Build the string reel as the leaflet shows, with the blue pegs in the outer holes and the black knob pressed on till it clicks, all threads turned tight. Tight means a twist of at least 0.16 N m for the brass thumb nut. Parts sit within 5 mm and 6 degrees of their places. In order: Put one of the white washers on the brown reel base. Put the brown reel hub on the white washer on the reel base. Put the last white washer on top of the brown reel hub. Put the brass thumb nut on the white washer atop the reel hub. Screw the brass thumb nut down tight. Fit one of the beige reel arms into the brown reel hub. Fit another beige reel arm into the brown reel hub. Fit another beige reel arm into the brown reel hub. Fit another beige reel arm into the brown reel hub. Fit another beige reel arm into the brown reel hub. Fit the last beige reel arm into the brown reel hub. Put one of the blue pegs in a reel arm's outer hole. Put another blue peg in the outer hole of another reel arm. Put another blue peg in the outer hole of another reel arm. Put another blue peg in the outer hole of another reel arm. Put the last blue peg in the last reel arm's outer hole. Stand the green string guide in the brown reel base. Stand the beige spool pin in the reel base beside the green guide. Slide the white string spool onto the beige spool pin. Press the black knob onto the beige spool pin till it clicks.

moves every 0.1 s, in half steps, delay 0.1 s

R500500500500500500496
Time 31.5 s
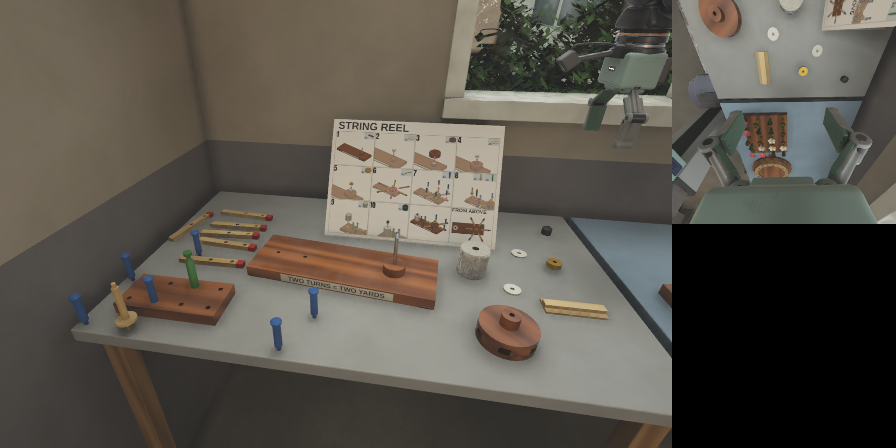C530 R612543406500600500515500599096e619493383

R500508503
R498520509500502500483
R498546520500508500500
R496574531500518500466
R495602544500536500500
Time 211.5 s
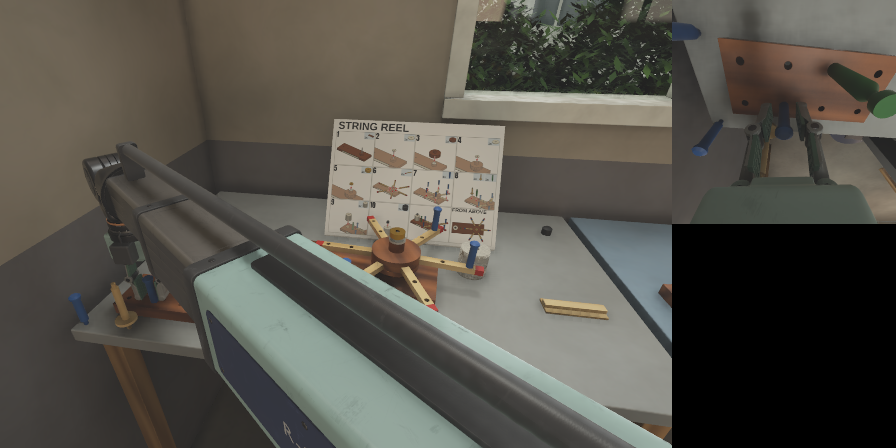C530 R412610388500600500600500496031e429552369

R500504500
R500502500500500500484
hold
hold
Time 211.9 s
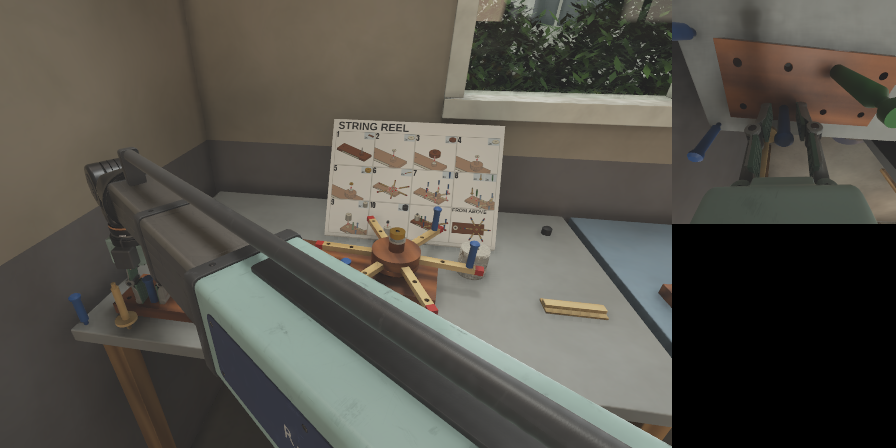C530 R412611388500600500600500496031e429553369

hold
hold
hold
R500484500
R500466500
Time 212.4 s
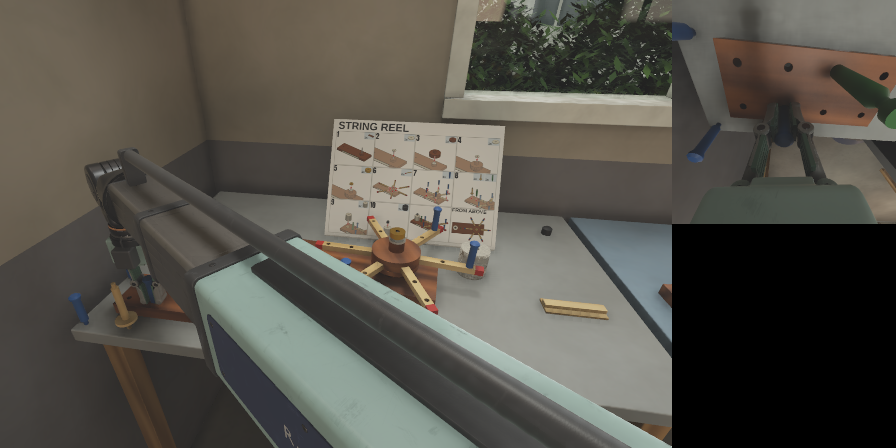C530 R412611388500600500600500496015e429553369

R500432500
R507408498500502500500
R535400494500504500500
R572406490500508500500
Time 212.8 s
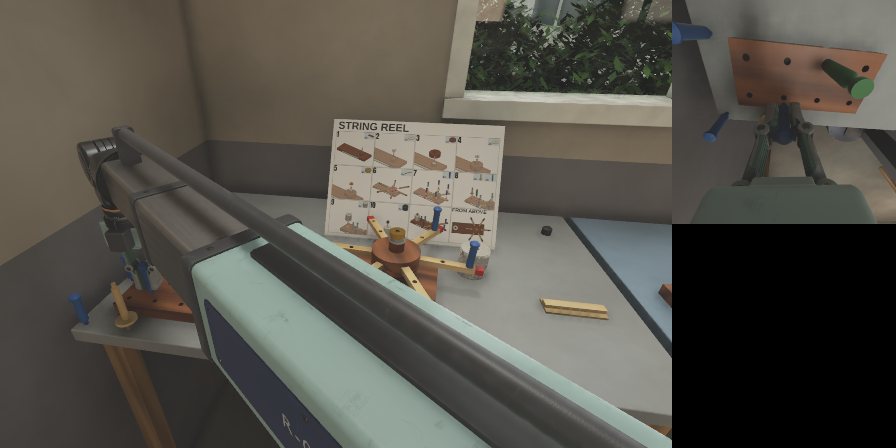C530 R412601388500600500600500495015e429546369

R611428482500518500500
R638448479500528500500
R655464476500540500500
R660474475501550501500
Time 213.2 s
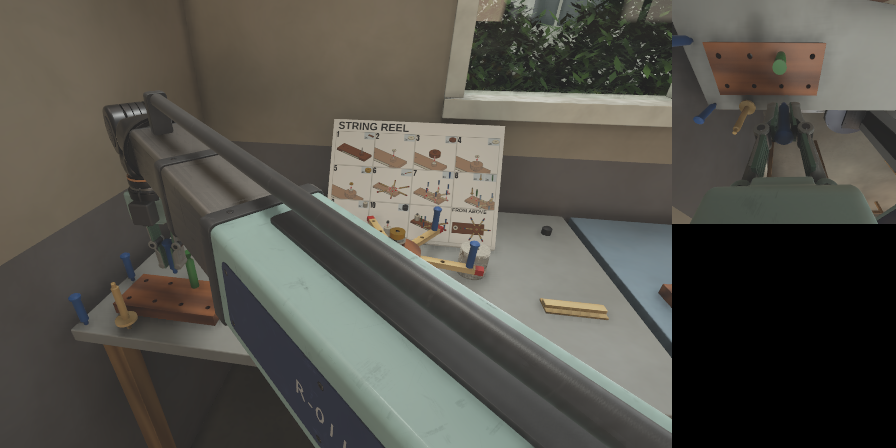C530 R430589385500600500599500485015e442534366

R662480474501556501500
R663484475500560500500
R662486477500560500500
R662484477501562499500
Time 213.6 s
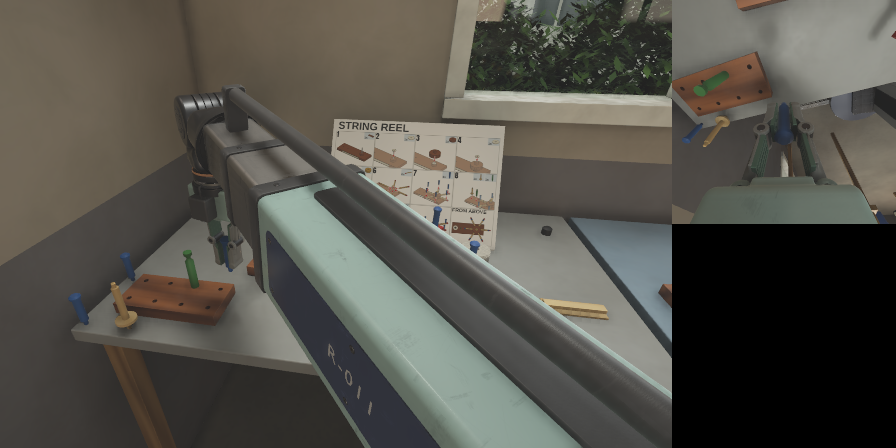C530 R459585381499600500587501451015e473531359

R662486477501562499500
R663488475501562499500
R663492478500562500500
R665496480500562500500
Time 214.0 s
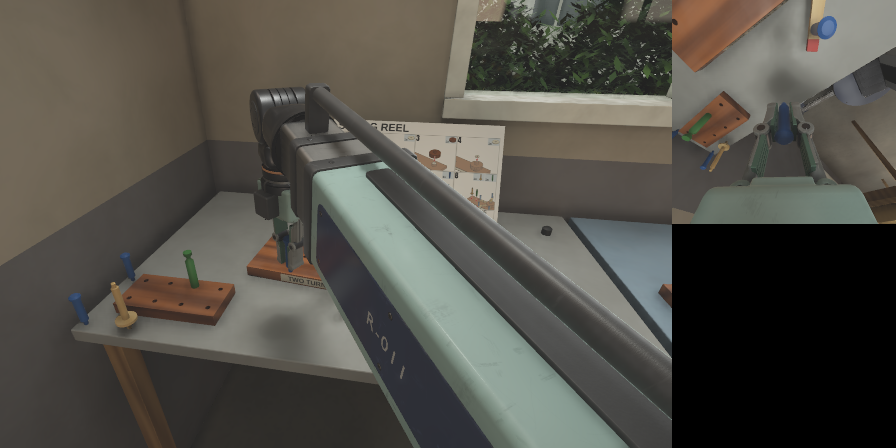C530 R486583377499600501565502424015e495530353

R663504484500560500500
R664516490500558500500
R660526494500550500500
R656536498501542499500
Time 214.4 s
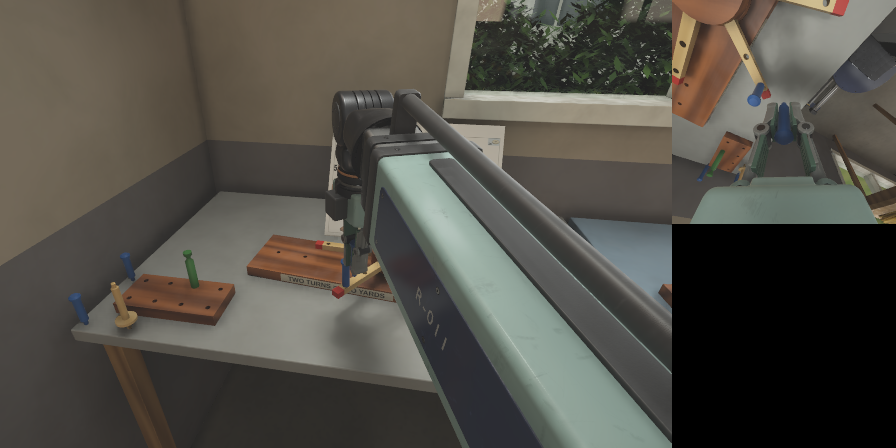C530 R509584375498600501541502409015e512530350

R640538501501530499500
R622536503501520499500
R592528503
R562520503
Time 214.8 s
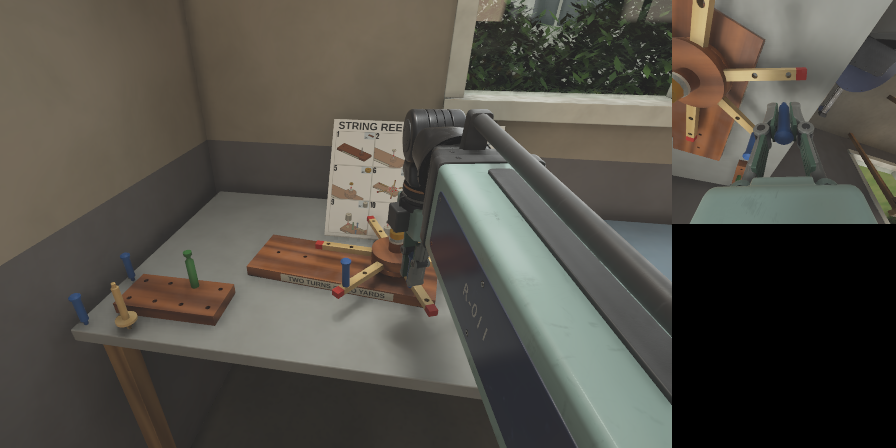C530 R531590375498600502524502403015e531535349

R534512501
hold
hold
hold
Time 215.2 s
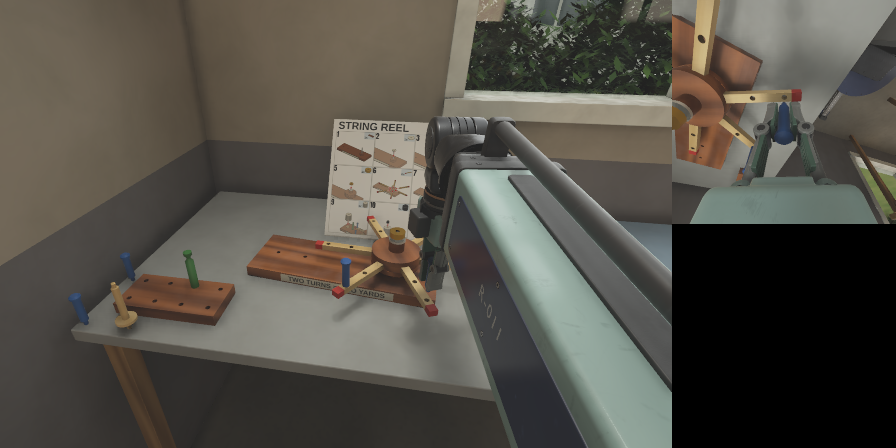C530 R537592375499600502523503403015e537537349

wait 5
R500506500
R500514500
R500520500
R499522499
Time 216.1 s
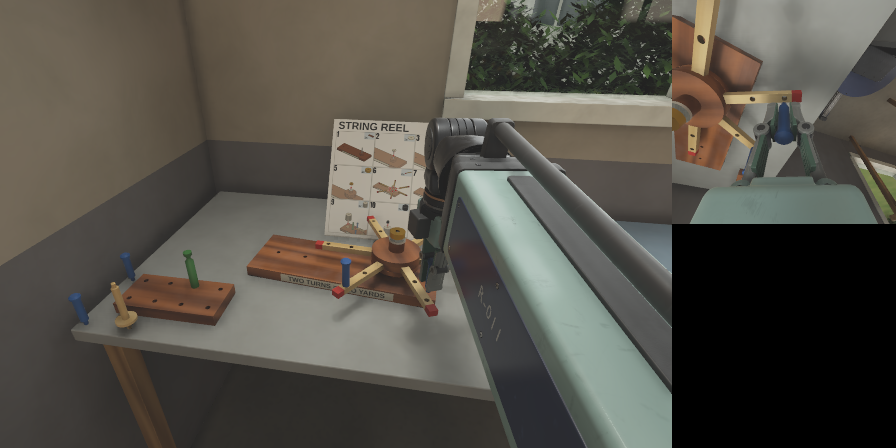C530 R538593375499600502523502403015e537538349

R499522499
R500520500
R500520500
R500520500
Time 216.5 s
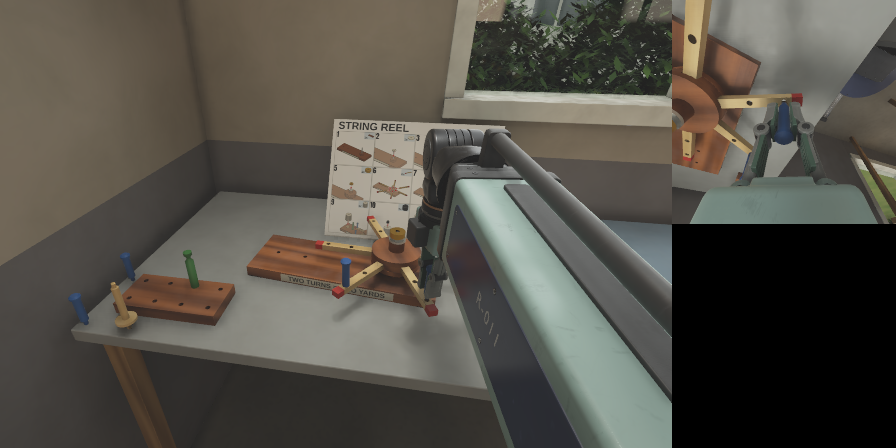C530 R537596375499600502523502403015e537540348

R500518500
R500516500
R500510500
R500506500
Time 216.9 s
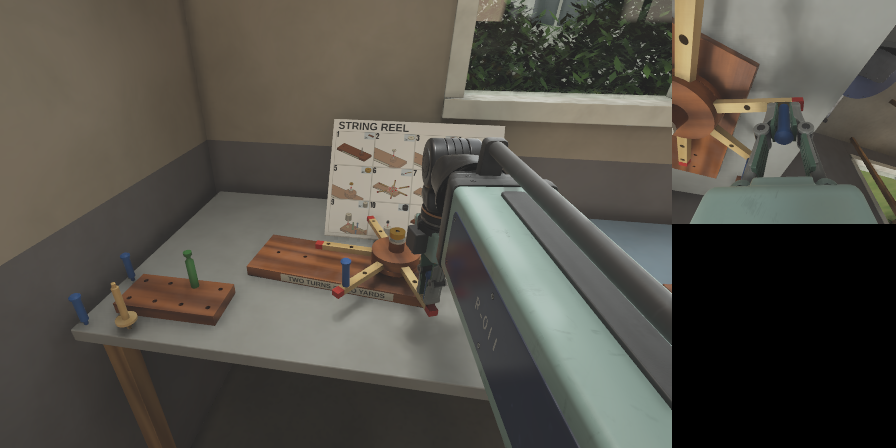C530 R537599375499600502523502403015e537543348

hold
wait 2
R500500500500500500516
hold
hold
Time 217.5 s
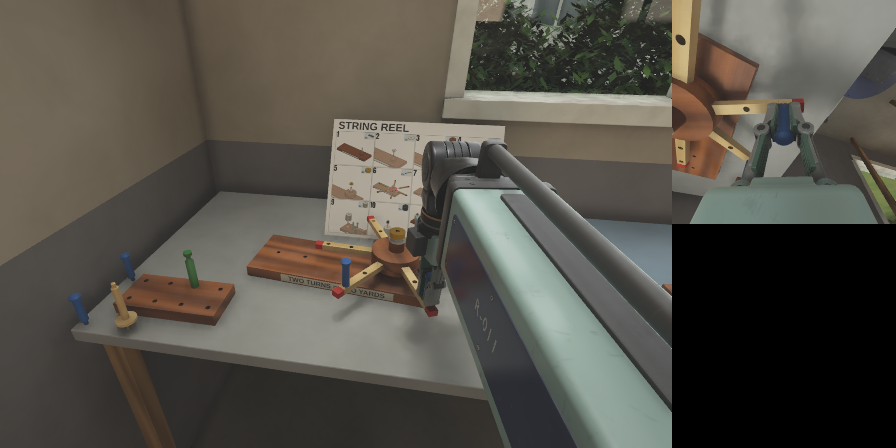C530 R537600375499600502523502403015e537543348

hold
hold
hold
R500492500
R500476500
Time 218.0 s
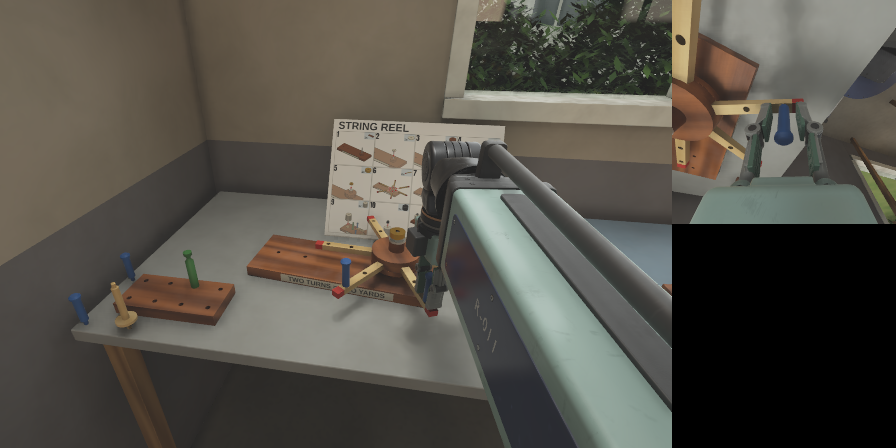C530 R537600375499600502523502403031e537543348

R500444500
R500406500
R496380502
R489372503
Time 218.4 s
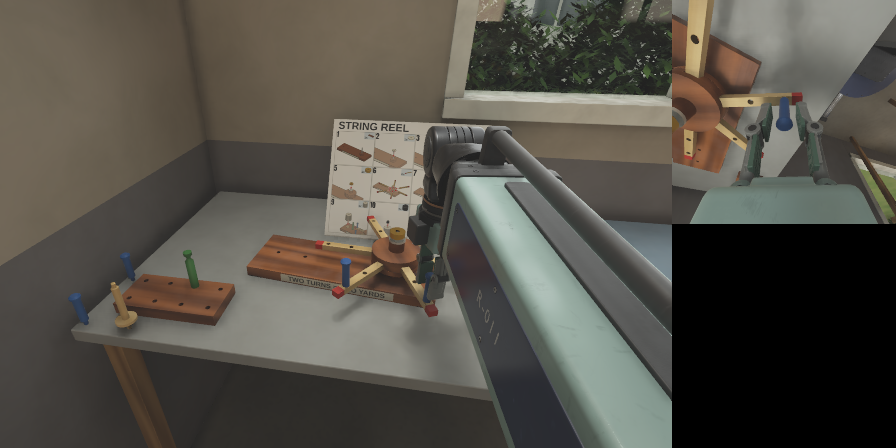C530 R537593375499600502523503403031e537538348

R461392510499498499500
R420422519499494499500
R378456530499488501500
R350484537499480501500
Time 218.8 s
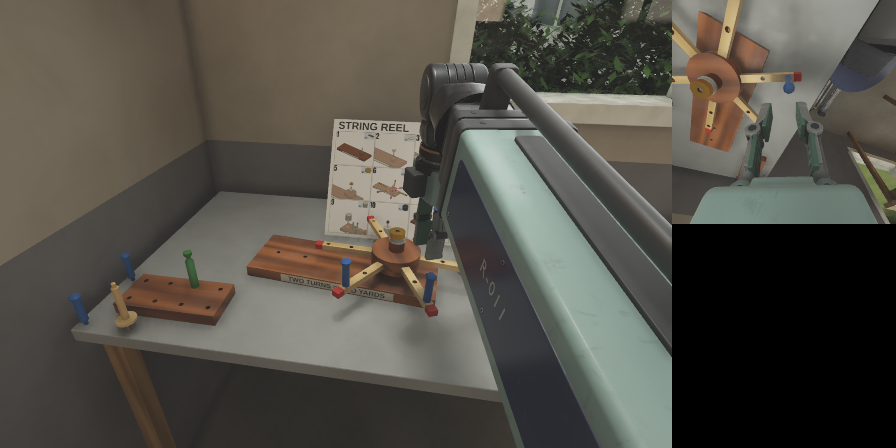C530 R533574376500600502524502403031e533523350

R338504539500472503500
R331516540500464503500
R329522539502458504500
R329524542502452504500
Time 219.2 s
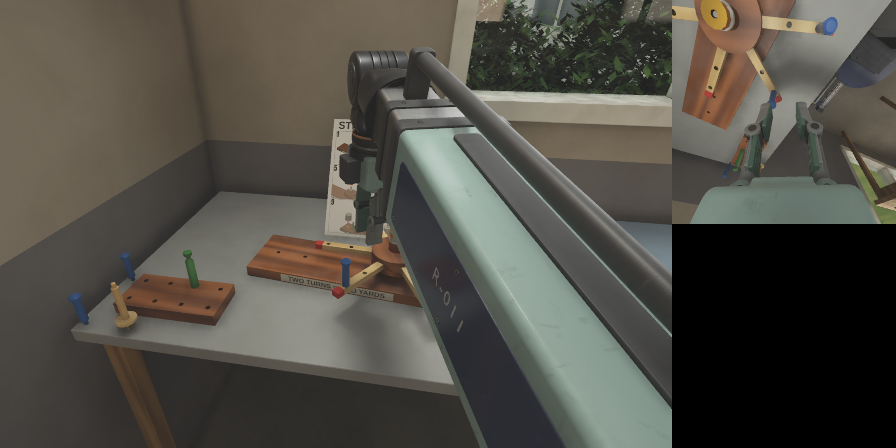C530 R508573382499600502537502407031e513521357

R331524540502450504500
R331526541502450504500
R331526541502450504500
R331526541502450504500
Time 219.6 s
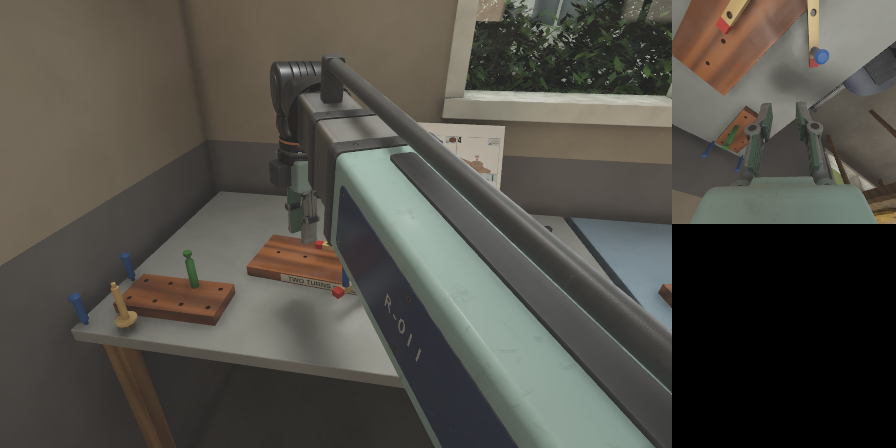C530 R480577389497600502560503420031e491524365

R331526541502450504500
R331526541502450504500
R332526542503450503500
R332528542503450503500
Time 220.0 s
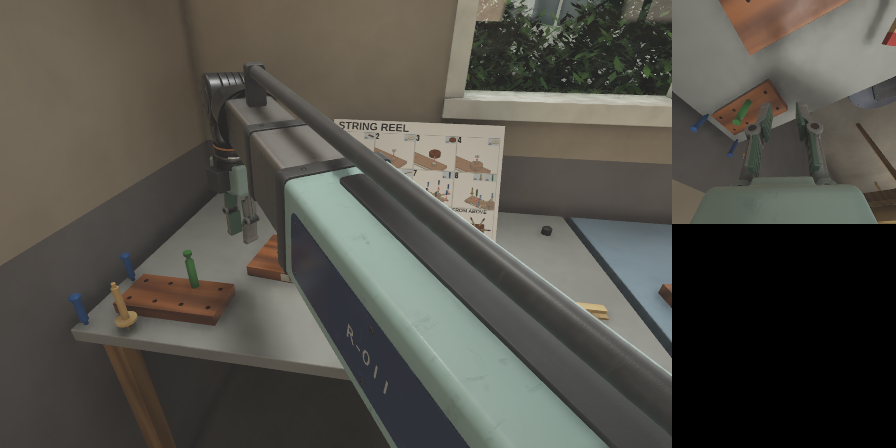C530 R453581395495600501580505440031e468527373

R332530542503452503500
R333530540503454506500
R335534539503458506500
R335536539503464503500
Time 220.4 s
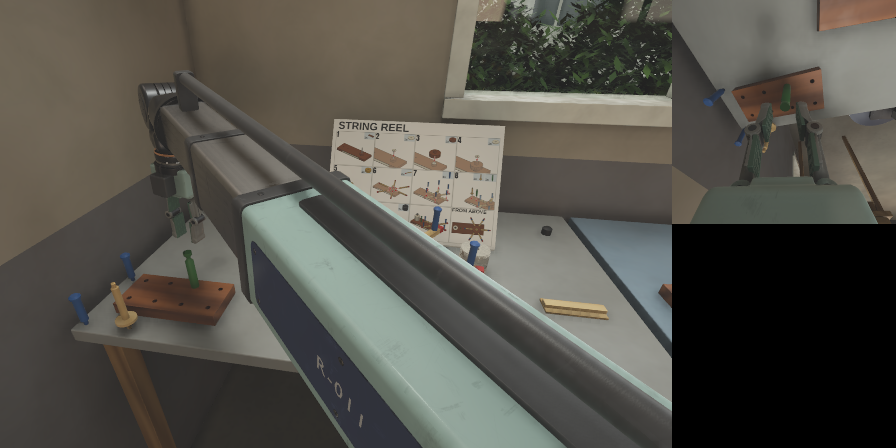C530 R422586403493600501594507467031e438532383

R343538536503472503500
R359536534501482501500
R387532527501490501500
R417522519
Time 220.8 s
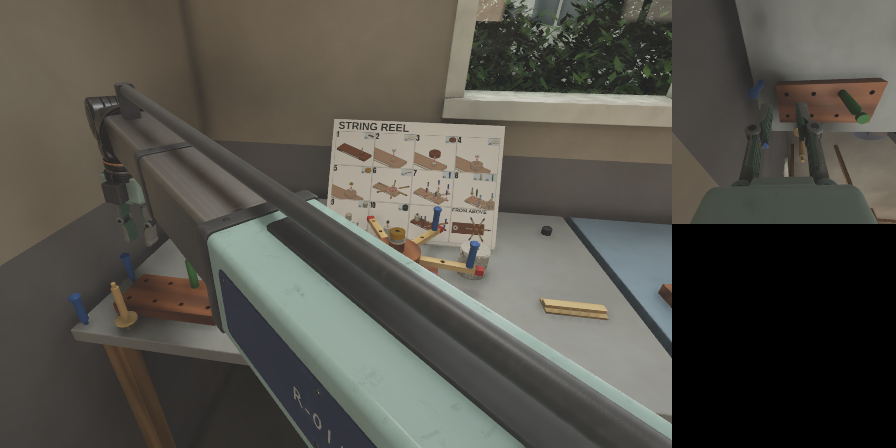C530 R400592408492600501598508481031e421536388

R450514514
R475506507
hold
hold
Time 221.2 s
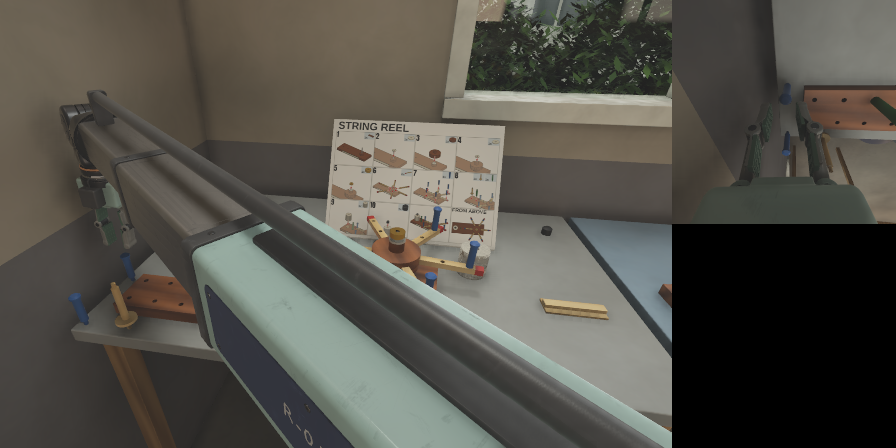C530 R389595411492600502598508483031e410539391

hold
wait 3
R500512500
R500528500
R500554500
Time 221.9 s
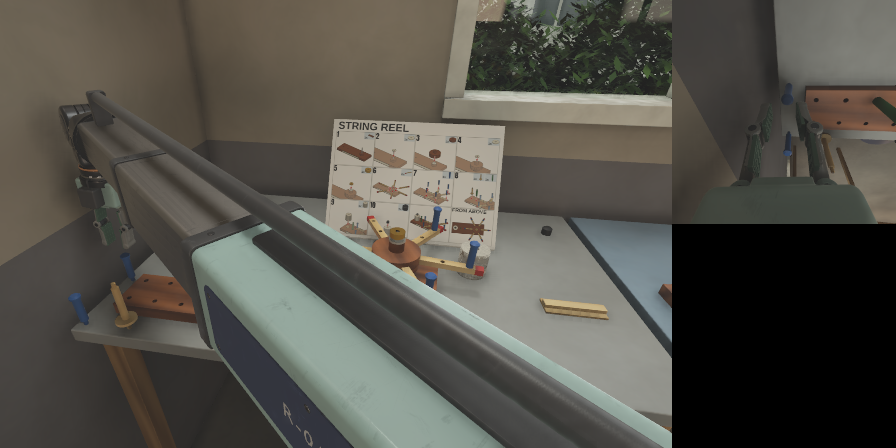C530 R389595411492600502598509483031e410539391

R501574501
R501584501
R501582501
R500564500
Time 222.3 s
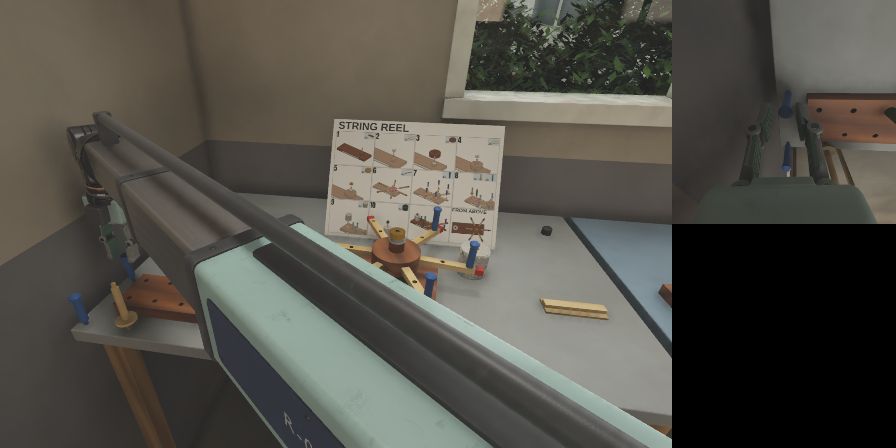C530 R389607411492600501598508483031e410551391

R500546500
R500524500
hold
hold
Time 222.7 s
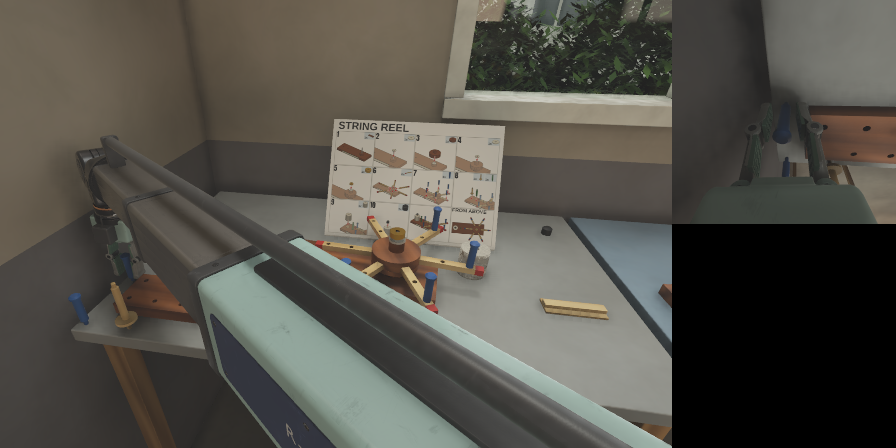C530 R389614411492600502598508483031e410556392

R500502500500498500484
hold
hold
hold
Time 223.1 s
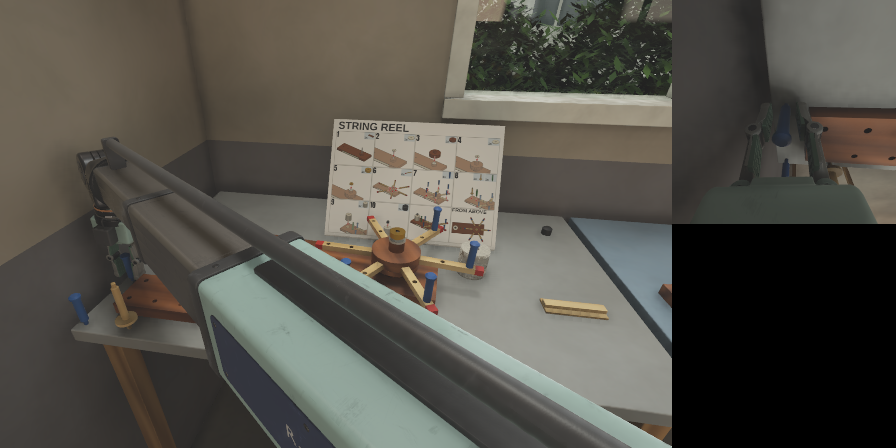C530 R389615411492600502598509484026e410556392

hold
hold
R501482499
R506464500
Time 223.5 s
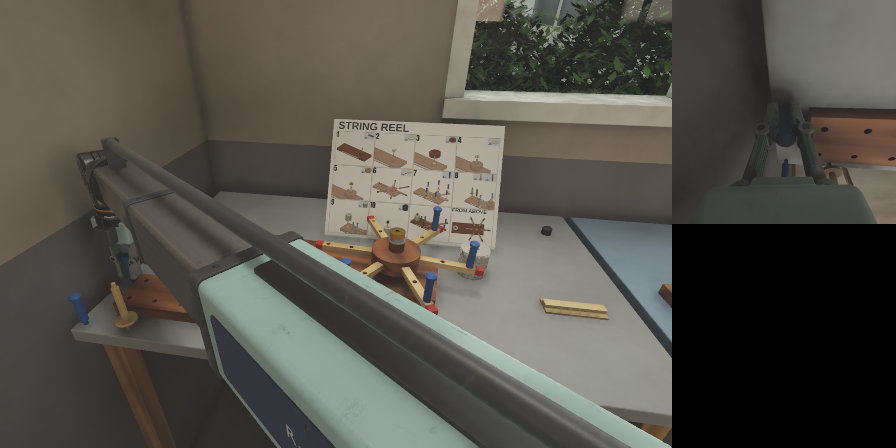C530 R389615411492600502598509484015e410556392

R529438507500504500500
R563424517500506500500
R605430528497514500500
R639446535496522499500
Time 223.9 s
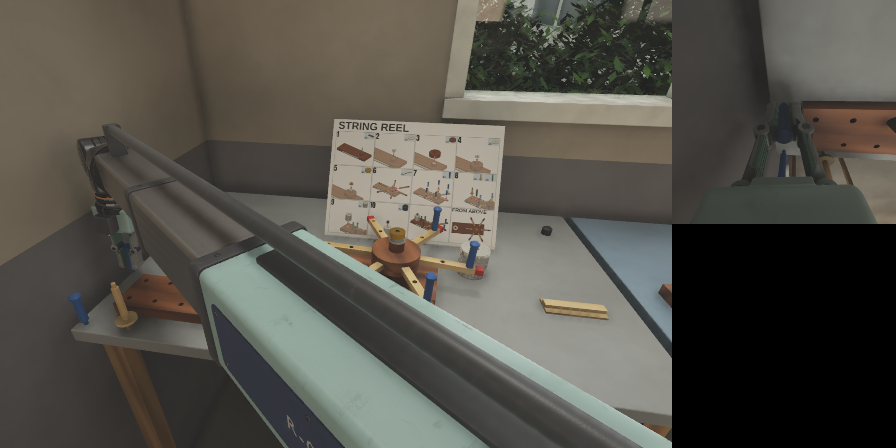C530 R393607412492600502598508483015e414549392

R659464542496534499500
R668476545496544496500
R671482544496550496500
R672486546494554495500
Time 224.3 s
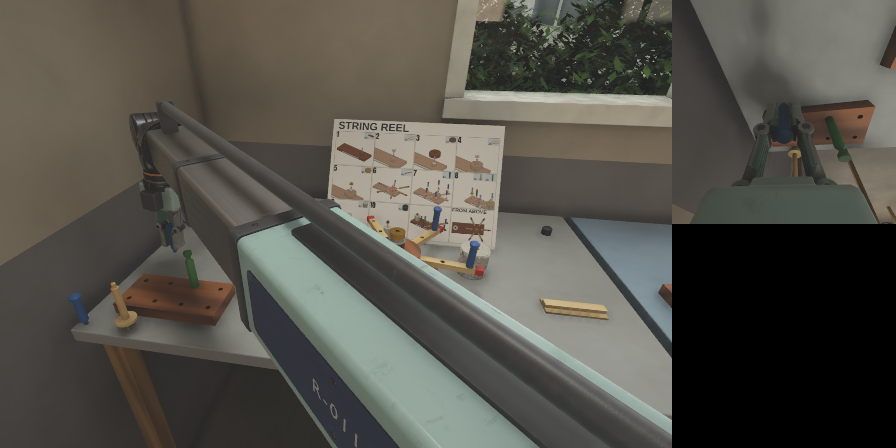C530 R420599419493600501593507464015e441542399

R672486546496556496500
R672488546497558494500
R671488544497558494500
R671490544495556493500
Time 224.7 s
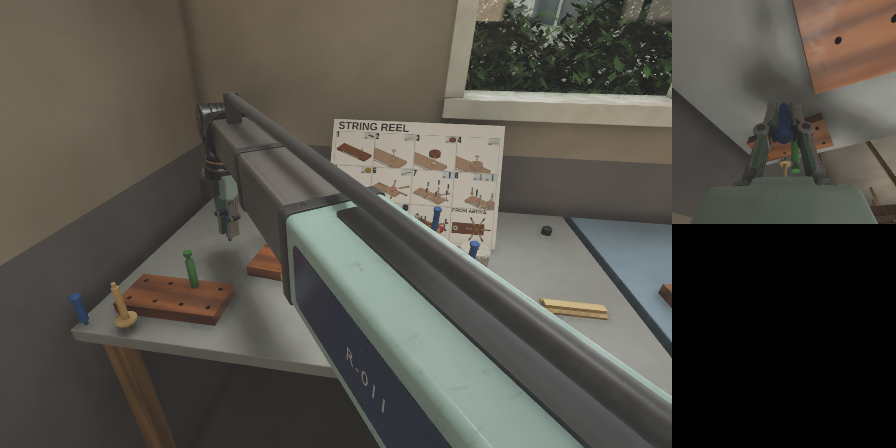C530 R444597426494600500580504440015e458541403

R672490546495556493500
R672490546497556494500
R671488544497556494500
R671488544497554494500
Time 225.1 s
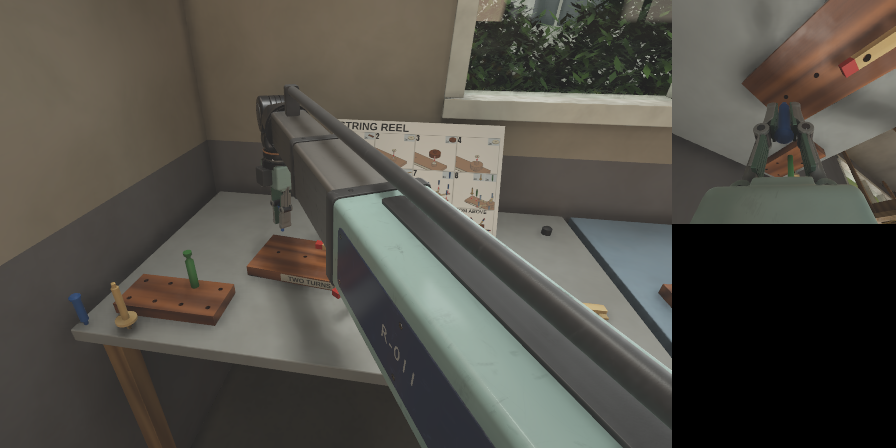C530 R472595433497600499557500418015e481539410

R671488544498548493500
R668488545500540494500
R656490542501530496500
R636490538500520497500
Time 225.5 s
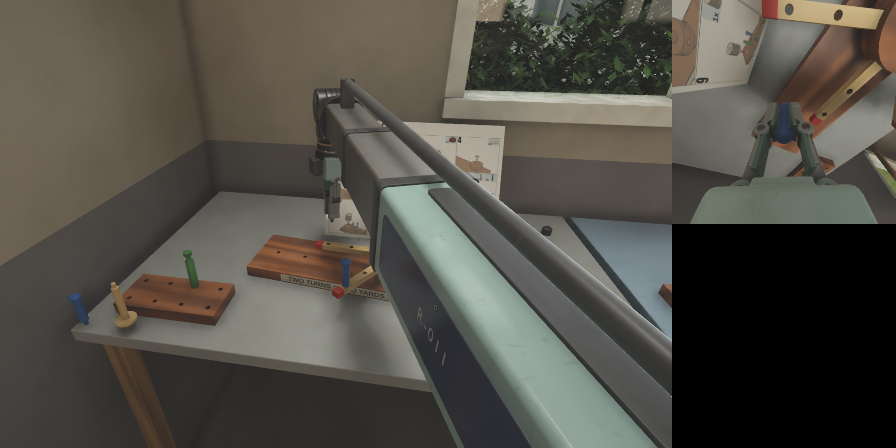C530 R500593440500600498532498405015e504537417

R605492528
R570494518
R537498510
R517500505
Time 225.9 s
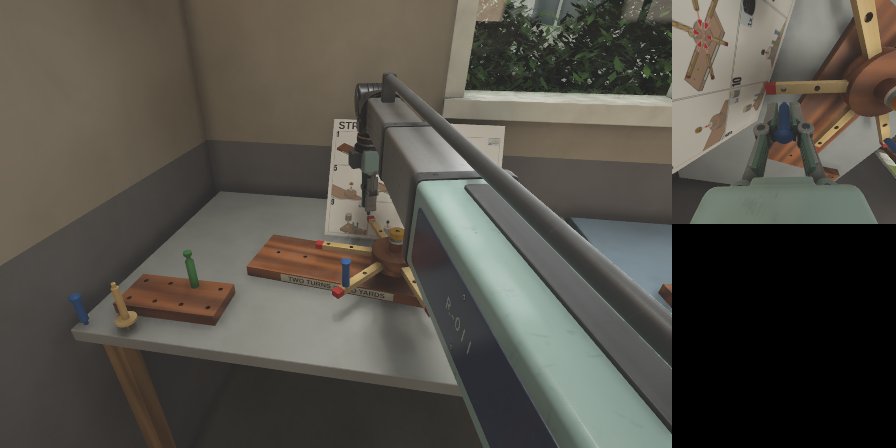C530 R519592445500600498523498403015e520536422

hold
hold
hold
hold
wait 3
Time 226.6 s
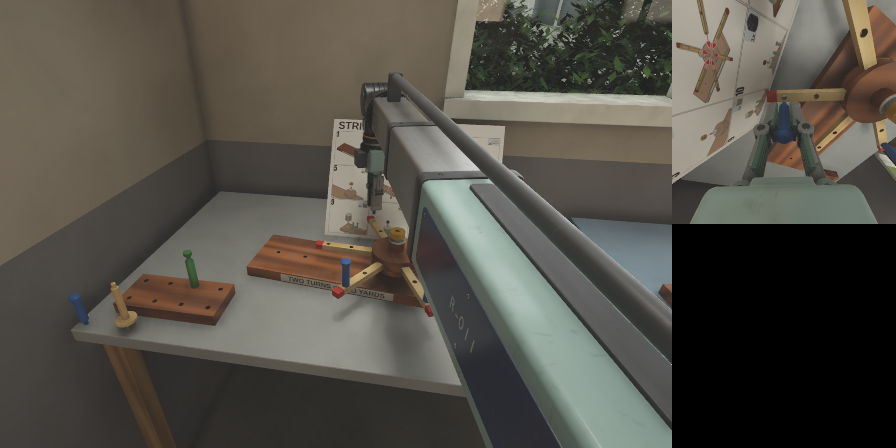C530 R521592446501600498523498403015e522536422

R500506500
R500514500
R500520500
R500522500
R500520500
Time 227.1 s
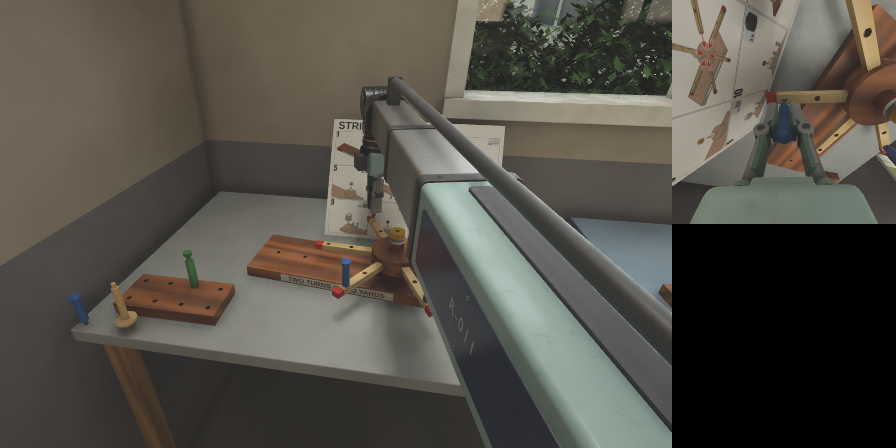C530 R521594446501600498523498403015e522538422

R500520500
R500520500
R501520499
R501520499
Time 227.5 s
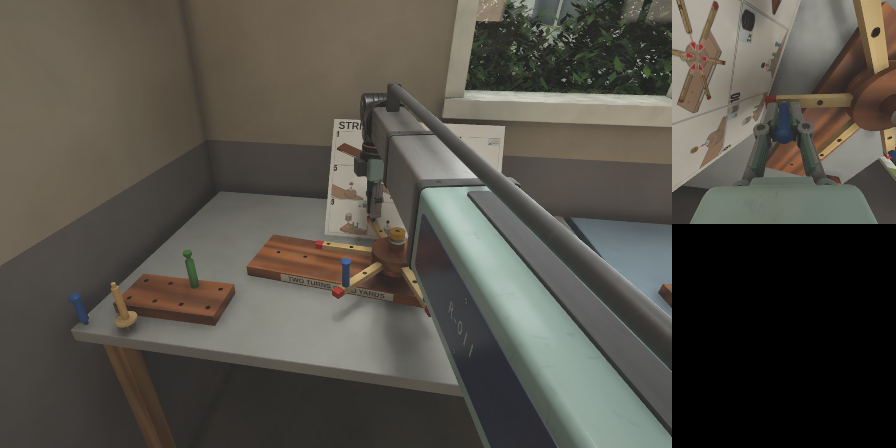C530 R521597446501600498523498403015e522540422

R500516500
R500512500
hold
hold
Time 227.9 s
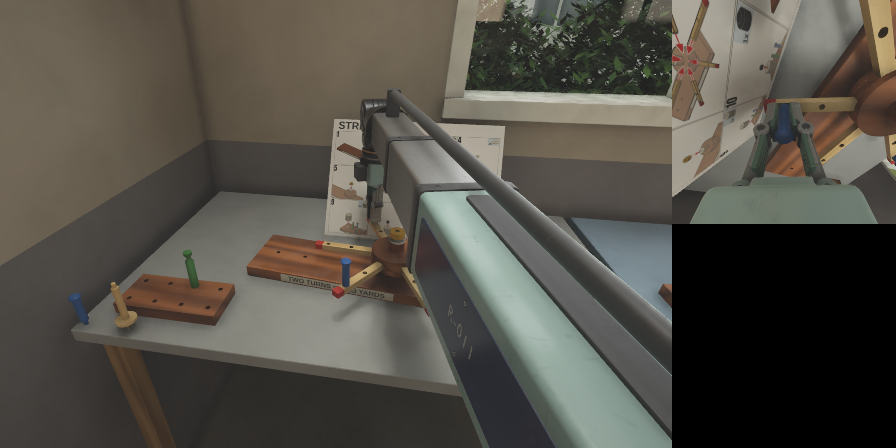C530 R521600446501600498523498403015e522543422

hold
R500500500500500500516
hold
hold
hold
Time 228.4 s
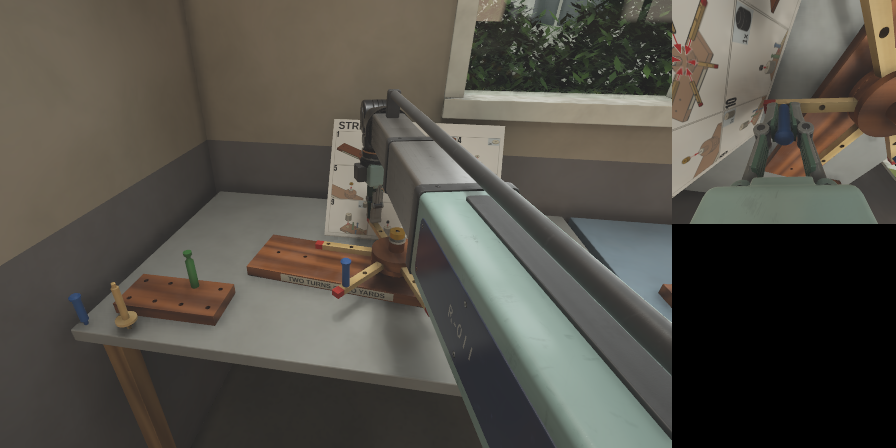C530 R521600446501600498523498403019e522543422

hold
hold
R500496500
R500484500
R500462500
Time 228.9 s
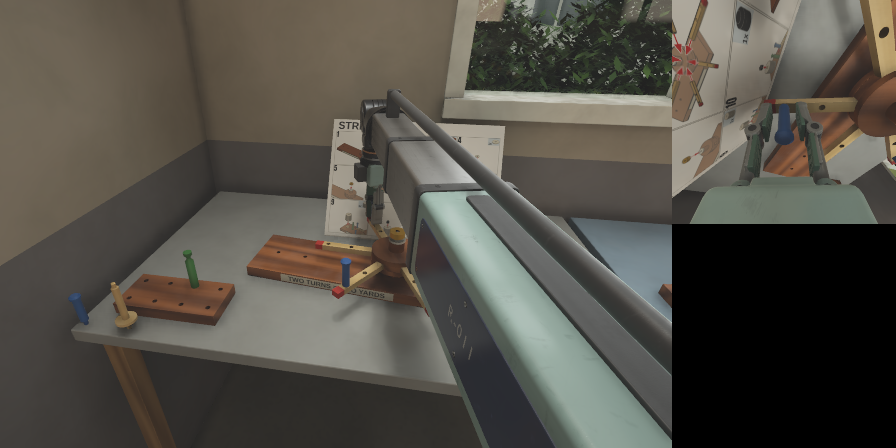C530 R521600446501600498523498403031e522543422

R500424500
R497390500
R493374496
R480378490
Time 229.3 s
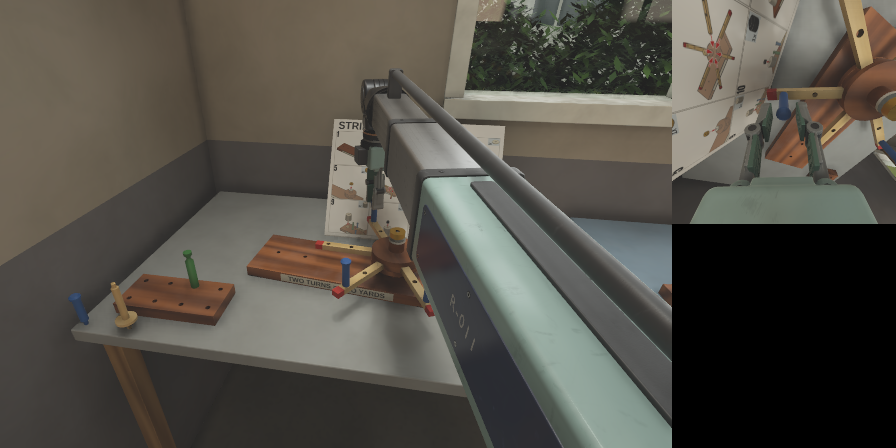C530 R521587446501600498523498403031e522535422

R445408474500496500500
R405440456500492500500
R371476439499484501500
R351498432500476503500
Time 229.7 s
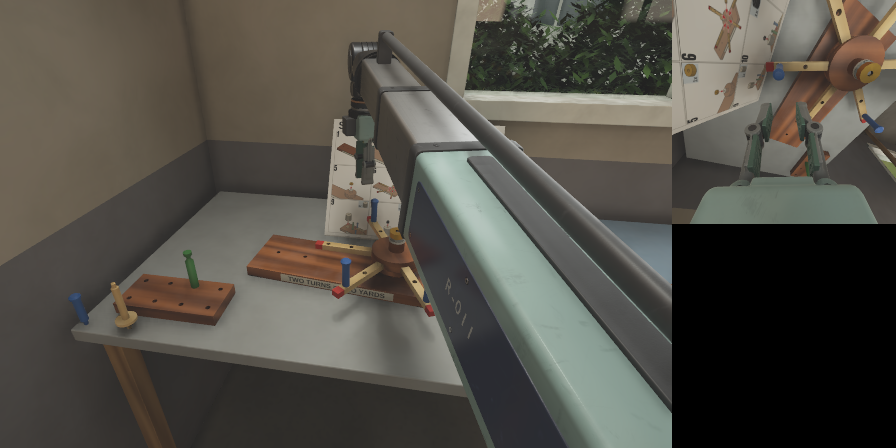C530 R511573441501600498526498403031e516520419

R345514427502468504500
R342522427502460504500
R342526427502454504500
R344526428500452506500
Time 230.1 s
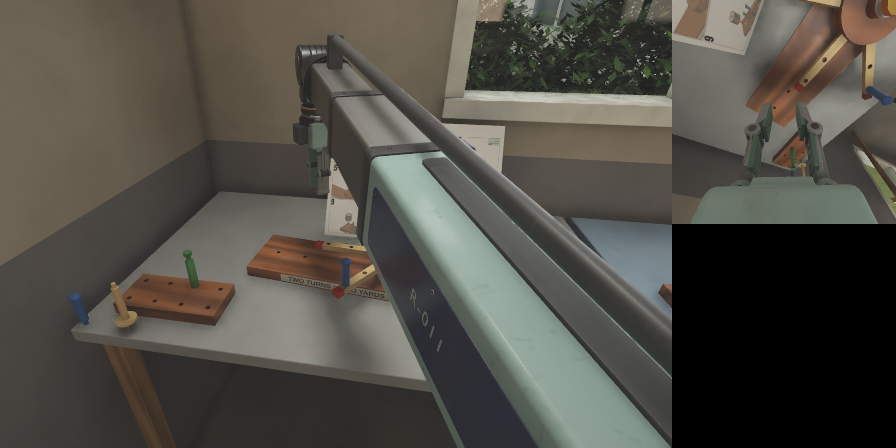C530 R486575430500600499543499410031e496521408

R344526428502450507500
R344526428503450506500
R342528427503450506500
R342528427503450506500
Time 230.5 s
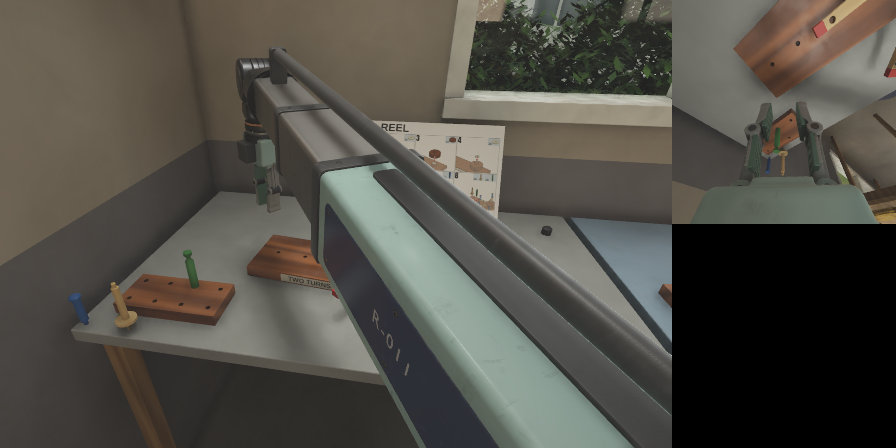C530 R461579418497600500566502425031e475525397

R344528425503450506500
R344528428503450506500
R344528428504450504500
R344528428504452504500
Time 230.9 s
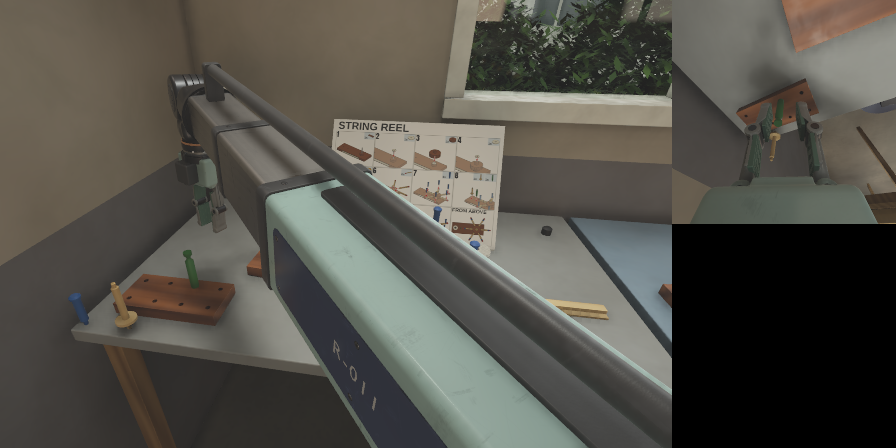C530 R435584406495600500584504446031e454529386

R345530427504452504500
R345532424504456504500
R346532422503462503500
R350532421503468503500
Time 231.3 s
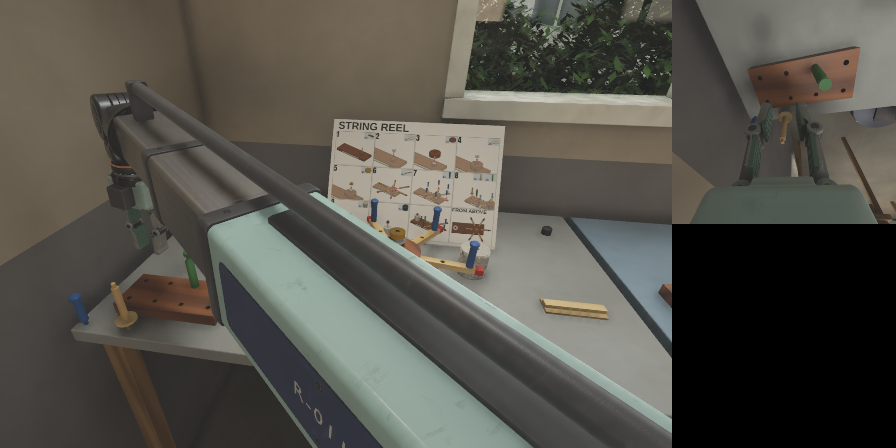C530 R410589394493600502595507470031e433533376

R366532424500478503500
R385528430500486503500
R414522446500492503500
R440514462
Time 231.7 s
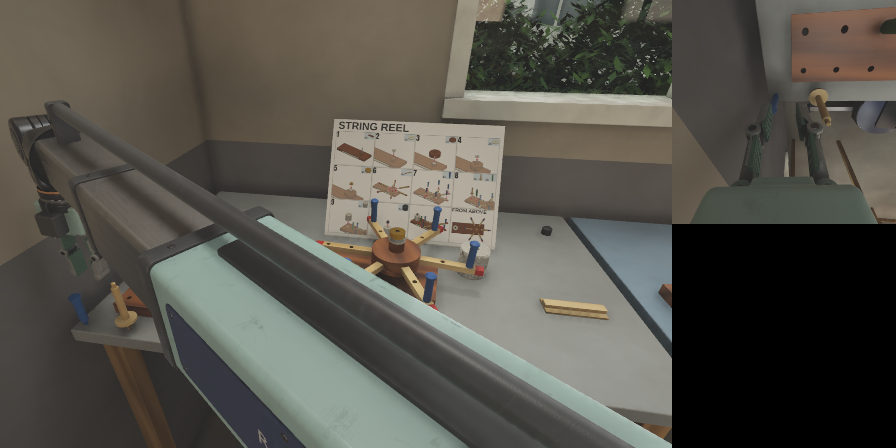C530 R389593382492600501598508483031e413537366

R468508479
hold
hold
hold
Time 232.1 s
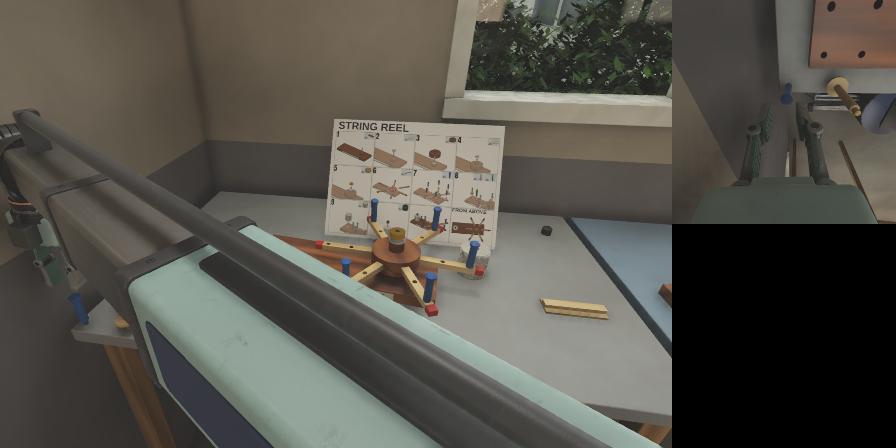C530 R383595378491600502598509484031e407539361

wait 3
R501512501
R501528501
R501554501
R500574500
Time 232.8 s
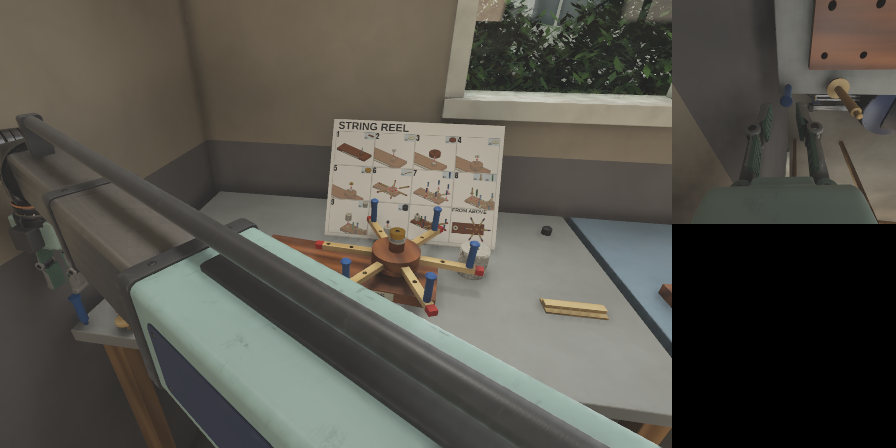C530 R383597379491600501598509484031e407540362

R500584500
R500582500
R500564500
R500544500
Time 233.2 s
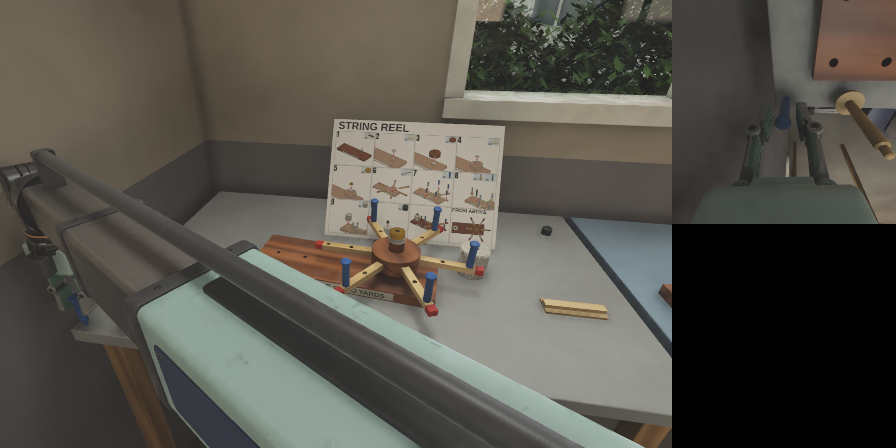C530 R383612379491600501598509484031e407553362

R500524500
hold
hold
R500500500500500500484
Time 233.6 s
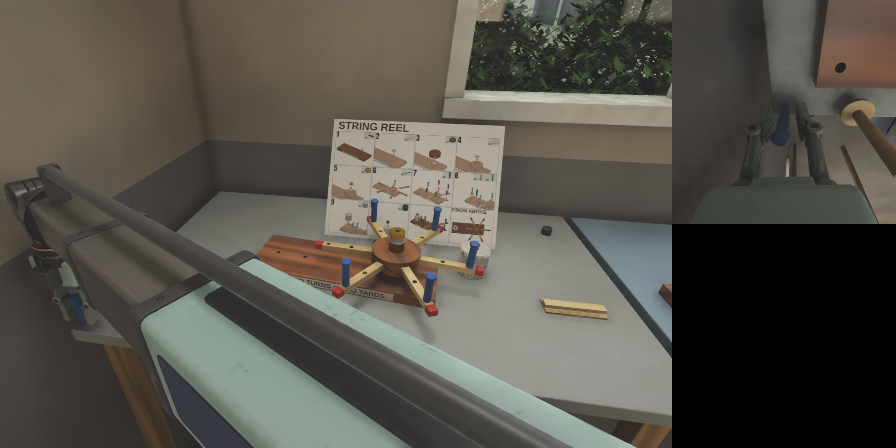C530 R383615379491600501598509484031e407556362

hold
hold
hold
hold
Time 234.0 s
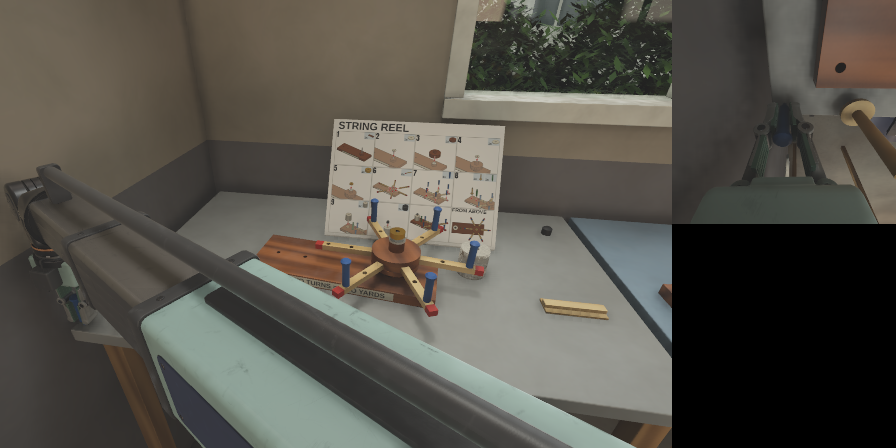C530 R383615379491600501598509484015e407556362

hold
R500486500
R503468503
R519438512
R540416528
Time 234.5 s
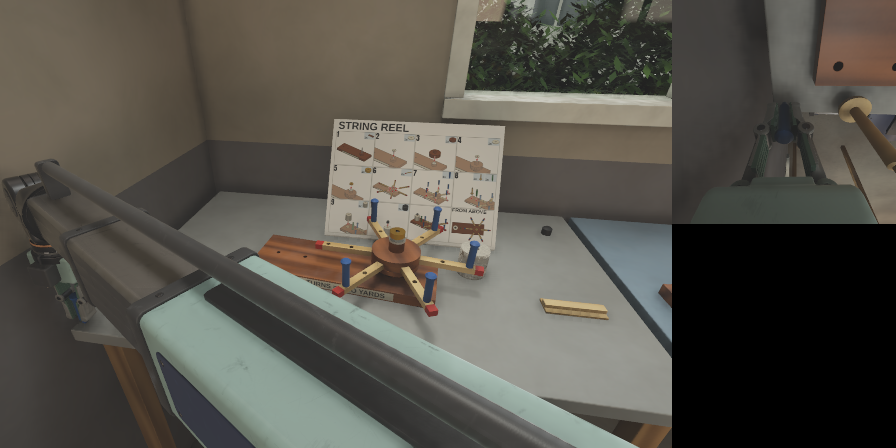C530 R383612379491600501598509484015e407554362

R567402548499502499500
R591404561500502497500
R611412568498504496500
R625422565498504496500
